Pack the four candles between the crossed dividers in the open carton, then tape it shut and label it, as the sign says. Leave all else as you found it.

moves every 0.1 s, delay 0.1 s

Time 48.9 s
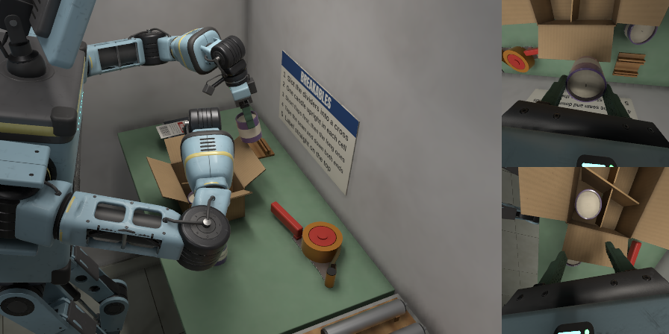C539 R475705478499600508567495574072e478665398 L498690537524597497487506599065e425655586

R505520467498520502500 L455526483504516511500
R503520477497515502500 L467524485503513510500
R501516487497510502500 L480519488502509508500
R500511494498506501500 L490512493501505505500
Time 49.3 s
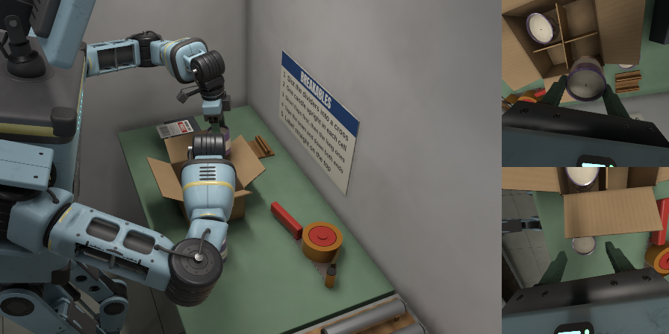C539 R478713463498600506587499549072e474670383 L478700530509600499513500599065e422659587

R500505498499503500500 L496506497500501503500
hold
hold
R499500500
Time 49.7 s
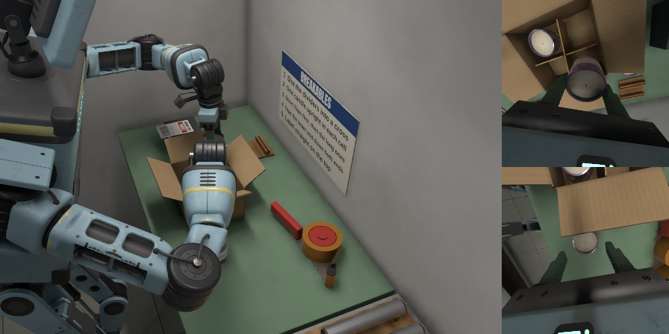C539 R478715462498600505589500545072e474671383 L476703529505600499515500599065e423660587

R500502500500500500520 L500502500
R500506499 L500506500
R500513498 L499514500
R500521498 L500523500
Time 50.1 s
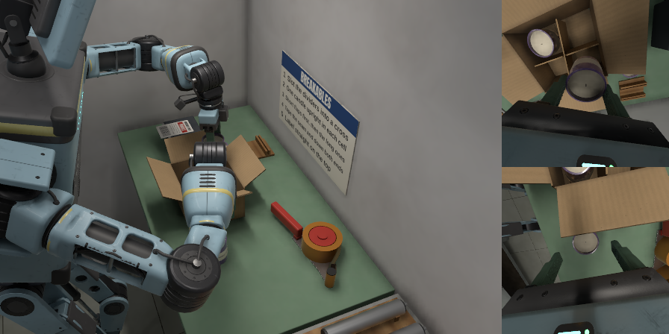C539 R477717461498600505589500546092e474671382 L476705529505600499515500599065e423660587

R500526498 L500530500
R501528497 L500534501
R501527497 L500535500
R500524498 L499535500
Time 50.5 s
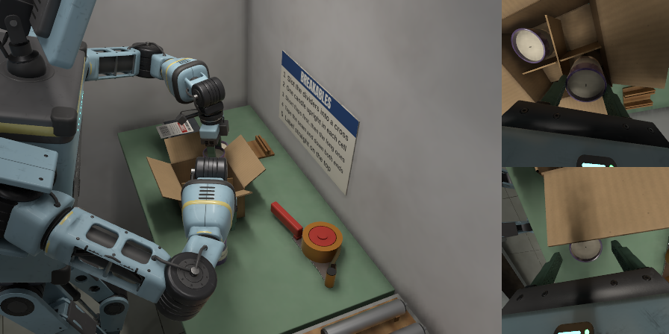C539 R478728460498600505589500545092e472675381 L476718529505600499515500599065e421666586

R500518499 L499531500
R500511500 L500526500
R500506500 L500519500
R500503500 L499512500
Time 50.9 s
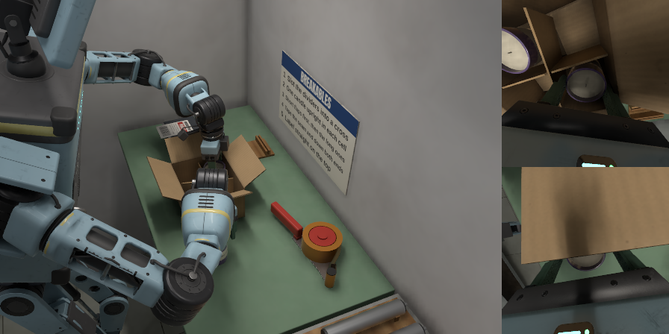C539 R478735460498600505589500545092e470679381 L476732529505600499515500599065e419672585

L500504501
hold
L500500500
hold
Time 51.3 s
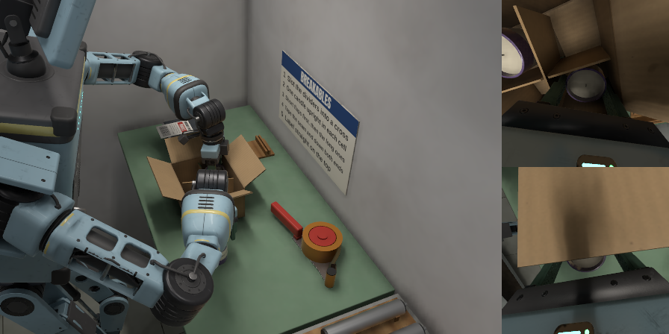C539 R478735460498600505589500545092e470679381 L476734529505600499515500599065e419673584

hold
hold
R500500500500499500468 L500500500500500500510
L500500500500500500507
hold
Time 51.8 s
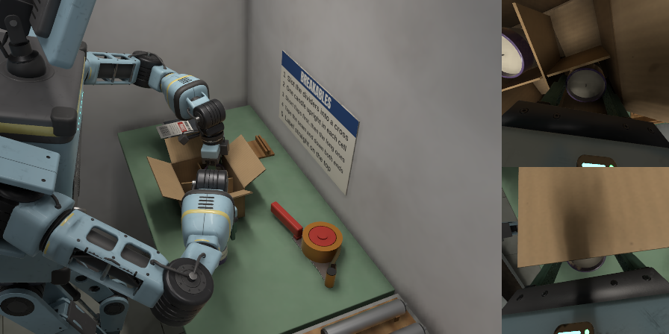C539 R478735460498600505589500546087e470679381 L476734529505600499515500599065e419673584

hold
hold
hold
R500497500500501500494 L500498501
R500493500 L499493500
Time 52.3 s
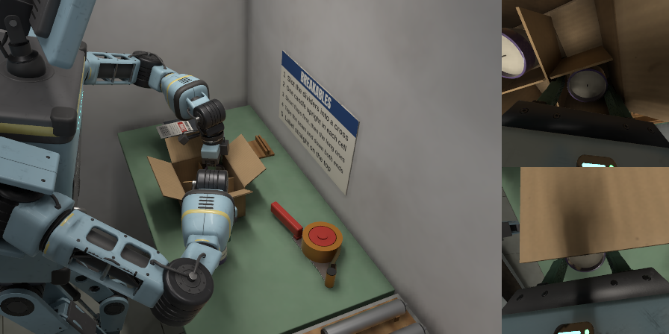C539 R478735460497600505589500546065e470679381 L476734529505600499515500599072e419673584

R500485500500500500500 L500486500
R500477500 L500479500
R502468499500501500500 L499473501500499500500
R506459498500503500500 L498467502500496501500
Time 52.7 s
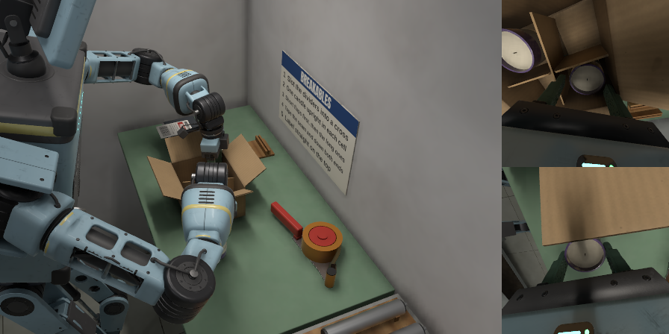C539 R478728460497600505589500546065e471677381 L476727529505600499514500599072e419670585

R511453498500505500500 L497465505500490502500
R516450500501509501500 L495467508499484503500
R519450505502513503500 L494471512499479503500
R521452513503517506500 L494475516499474504500
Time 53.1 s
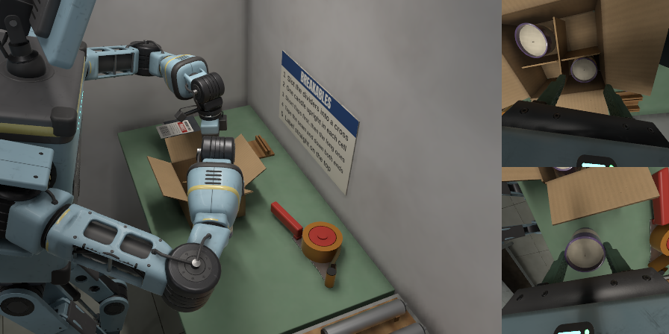C539 R484705460496600507594501533065e476666381 L474711532502600499492501600072e419664588

R520459525504521507500e511475521 L495479519498471504500
R518467537504525506500e510476529 L496483524497470503500
R512480546503526504500e507485538 L498489527496470503500
R504494551500525502500 L500494530496470503500
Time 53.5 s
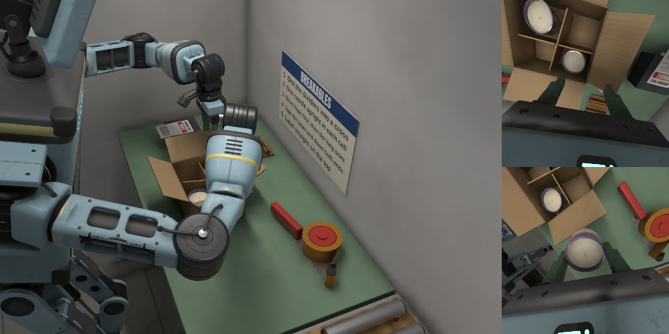C539 R491692472491599513600509504065e479658390 L472704540499600496455503589072e415661592

R495506552497522499500 L502499532495470502500
R489515552495520497500 L504503534495470501500
R485519547495517496500 L504507535495470502500
R484520538495512495500 L504512533496470503500
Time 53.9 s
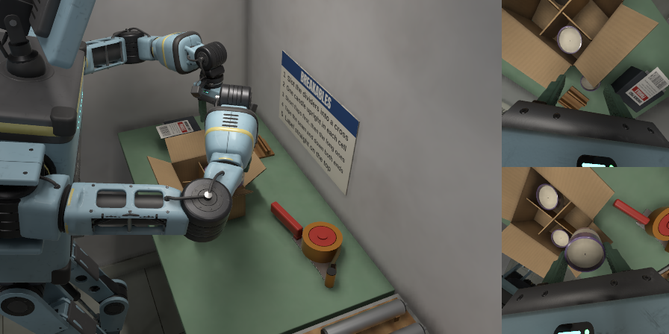C539 R489696494496599511596507471065e479656411 L473704555499599488420506560072e407659596

R487517528496508496500 L503516530497470503500
R491512519497506498500 L503518527498471503500
R495506511 L502518523499473503500
R498502504500501499500 L501517518499476503500
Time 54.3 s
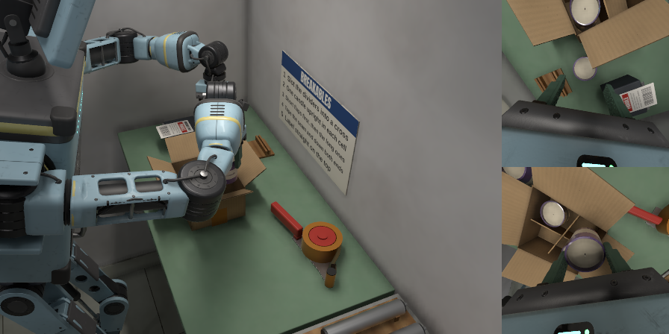C539 R484702505501600505592501460065e475657425 L475711567501599484402504519072e401660599

L501513513500482502500
L501509509500488502500
L500505505500493501500
hold
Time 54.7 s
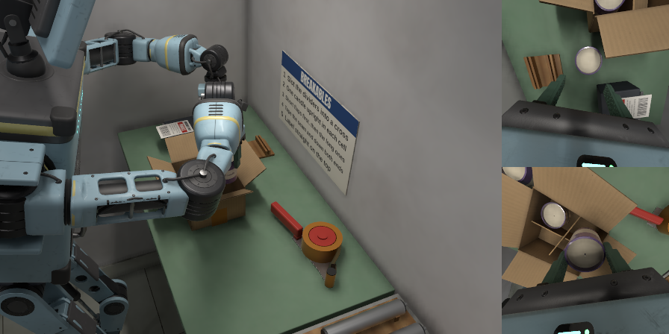C539 R484702505502600505592500460065e475658426 L475716572501599484400500495072e399662599

hold
L500500500
hold
R500502501 L500503500500500500520
R500507502 L501507499
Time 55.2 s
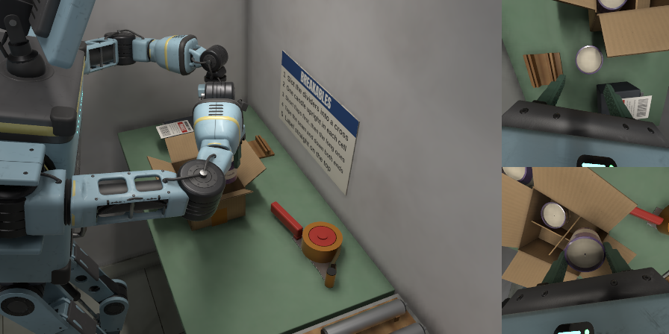C539 R484703505502600505592500460065e475658426 L475716573501599484400500494072e399662599

R500515503 L503513498
R500523503 L504519497
R500530503 L504523495
R500533501 L503524493
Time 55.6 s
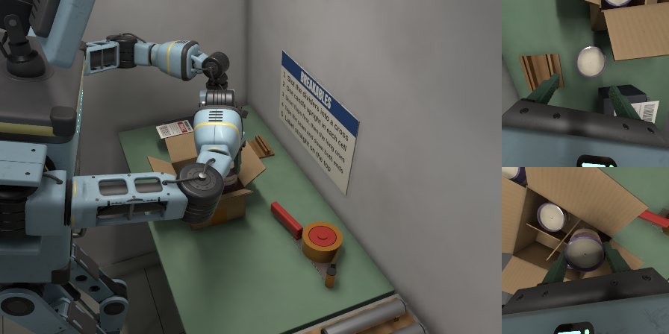C539 R484711507502600505592500460065e474661427 L476723572501599484400500494092e400664598

R499534500 L501522491
R499534500 L499518488
R500530500 L497515488
R500526500 L496512489
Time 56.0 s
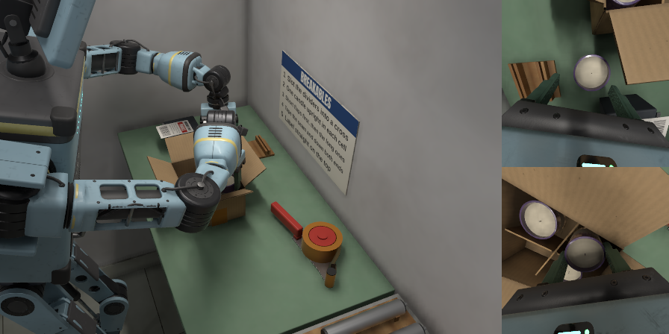C539 R484725507502600505592500460065e472668428 L476732568501599484400500494092e401668596

R499523499 L497510491
R499517500499500499500 L498508494
R501503501 L499502496
L499500498
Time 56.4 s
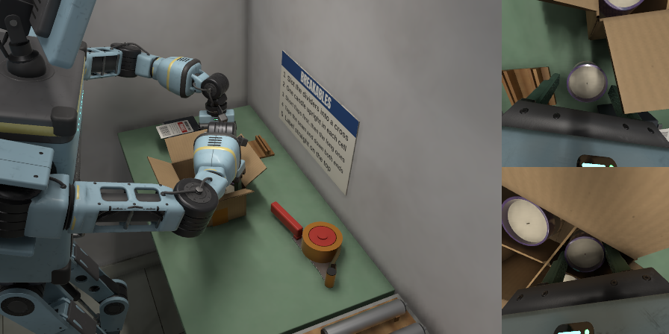C539 R484733507502600505592500460065e470672428 L475736564501599484400500494092e401670596

hold
hold
hold
R500501500500500499510 L500500500500500500468
R500501500500500499507
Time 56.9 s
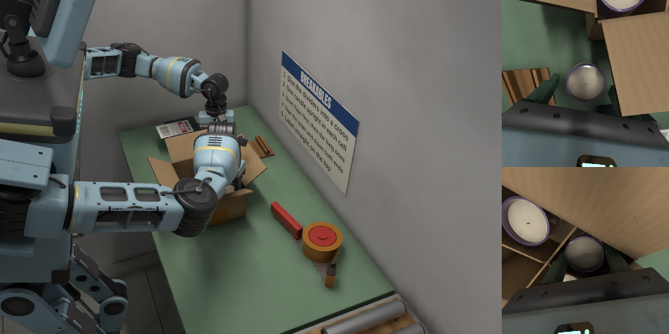C539 R484733507501600505592501460065e470672428 L475736564501599484400500494092e401670595

hold
hold
hold
hold
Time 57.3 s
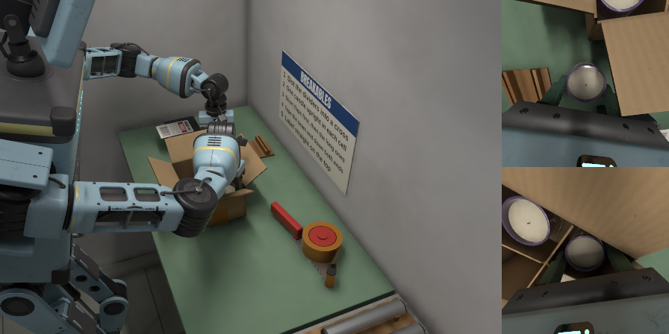C539 R484733507502600505592500460072e470672428 L475736564501599484400500494065e401670595

R501498500 L501499502500500500494
R501494500 L502498506
R500485500 L504493510
R500476500 L505486513
R503468497501502499500 L505477513501501500500
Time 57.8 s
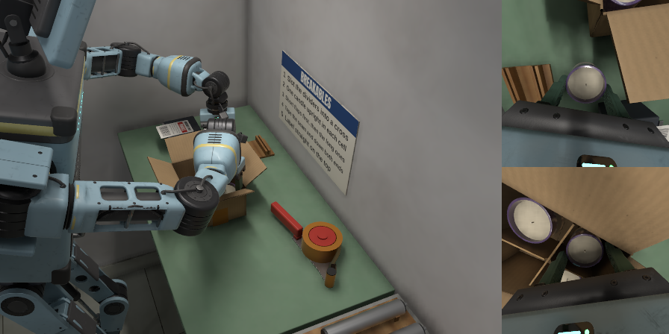C539 R484727507502600505592500460072e471669428 L476733568501599484400500494065e401669596

R507463492503506498500 L505470512501502500500
R514460485506510496500 L507462508502506499500
R521459477509515494500 L509455504505511498500
R525463472511518493500e511495458 L511451499506517497500
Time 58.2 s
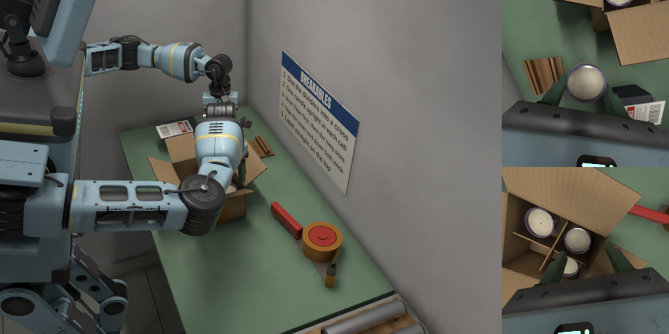C539 R488712502508599511587499450072e475664422 L478720571501599486400501500065e402665597

R526468471512518492500 L512450496507522497500
R522476476510515493500 L510455490506526498500
R516482483507511495500 L506461483504528500500
R508491491503506498500 L499471475501528502500
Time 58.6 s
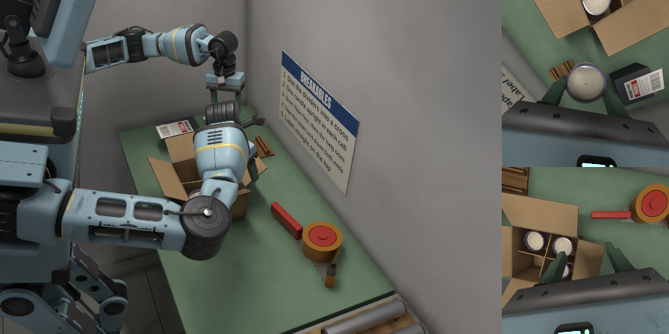C539 R498699491523595523572500430072e479662404 L483700568501600495406503534065e409658596

R503497496501503499500 L492480466499529503500
L486489461498530504500e512492494
R500500500 L482495457499531504500e511490495
L478501455500530502500e510496495
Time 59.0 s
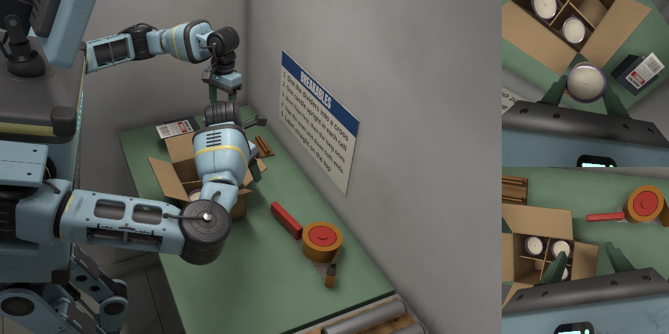C539 R499698490525594524569500427072e479661401 L479693554494600495430500572065e415655593

L475508454500529501500e509503494
L473511455499530501500e510499494
L471513458499530502500e510499493
L472515465499528504500e510505491
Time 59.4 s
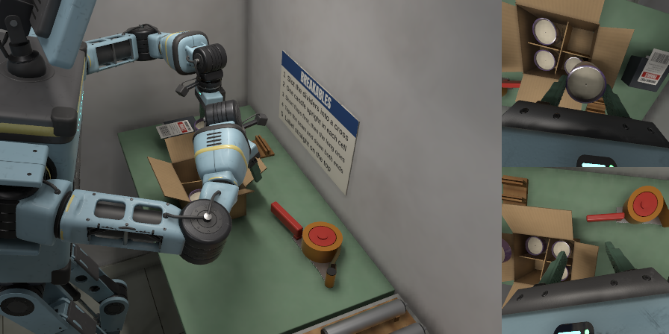C539 R499698490525594524569500427072e479661401 L468696534491600498468499595065e420654591

L476513472499523504500e510508491
L481511480499518504500e508507493
L486508486499512503500
L493503493499507502500
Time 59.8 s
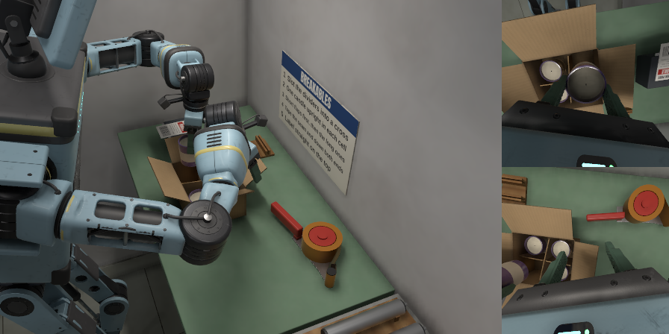C539 R499698490525594523569500427072e479662401 L459702523485599501500499600065e424656587

L497501497
hold
hold
L499504499
L498511498
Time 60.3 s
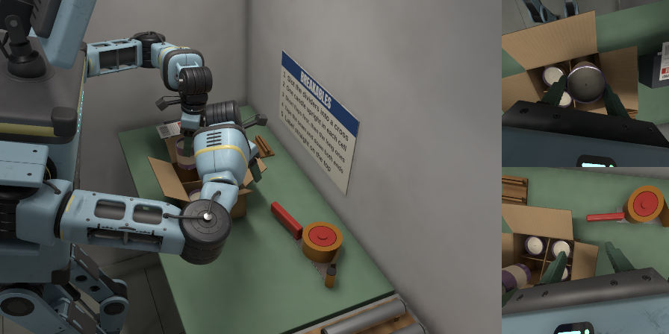C539 R499698490525594523569500427072e479661401 L457703522484599501504500600065e424657586

L498520498
L499527499
L499533500
L500534500
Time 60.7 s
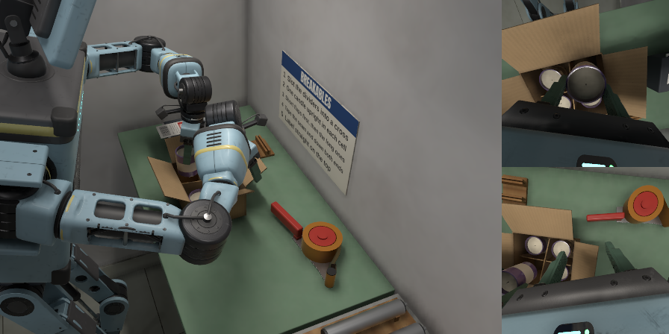C539 R499698490525594523569500427072e479662401 L457711521484599501504500600065e423661586

L500534500
L500532500
L500528500
L500523500
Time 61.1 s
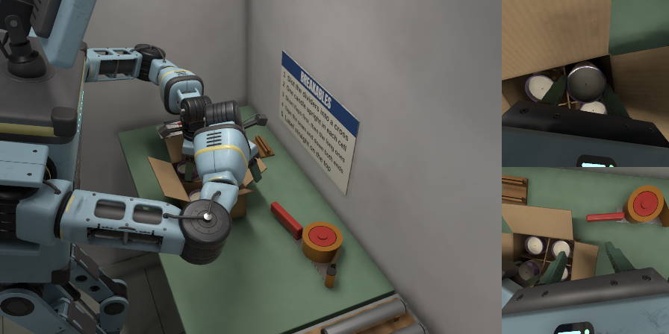C539 R499698490525594523569500427072e479662401 L457726521484599501504500600065e422668585

L499524502
L499525503
L499525502
R503501501 L503500500500500500500
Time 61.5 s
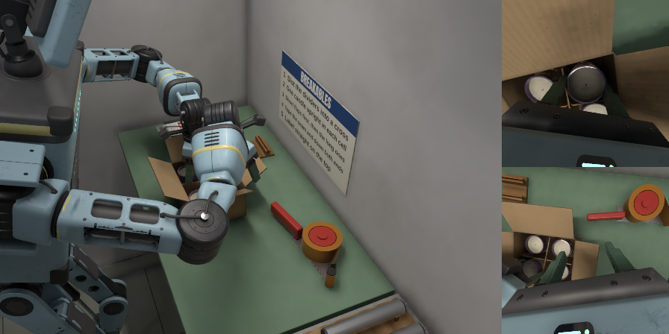C539 R498698490525594524569500428072e479662401 L457727521485599496505505600065e420668585

R503500501
hold
hold
hold
